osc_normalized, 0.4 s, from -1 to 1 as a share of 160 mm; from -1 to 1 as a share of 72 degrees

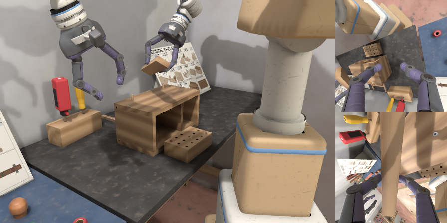R 350 -181 271, 45 44 -78, -83 -13 -54, 34, tips 0 -28 146, 0 22 146. L 420 103 277, -30 -29 -91, 64 64 -42, 41, tips 0 29 146, 0 -29 146. Base. Camera 246 652 430, 7 -93 -36, -100 -8 0

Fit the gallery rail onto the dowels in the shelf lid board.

[0.181, 0.612, -0.069, 0.025, -0.193, 0.120, 0.69, 0.000, 0.000, 0.000, 0.000, 0.000, 0.000, -0.011, -0.013, -0.029, 0.000, 0.000, 0.000, 0.35, 0.000, 0.000, 0.000, 0.000, 0.000, 0.000, 0.000, 0.000, 0.000]
